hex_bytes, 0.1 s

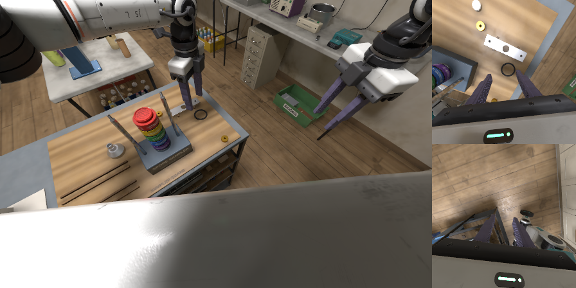R 317 324 275, 0 100 0, 18 0 -98, 50. L -80 379 407, 0 100 -1, 37 1 93, 70. Base. Head -6 60. Camera 485, 0 87 50, 100 0 0

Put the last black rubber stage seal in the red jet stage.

8008008008008008009B57F28208838057F982F746800800800800800
